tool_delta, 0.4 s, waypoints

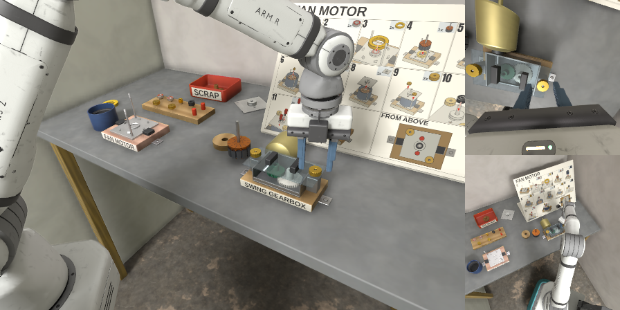R 140 371 497, 1 100 1, 96 -1 -27, 43. Base. Camera 461, -4 56 83, 100 8 0

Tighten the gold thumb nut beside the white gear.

R488479438485535531517 B500500500
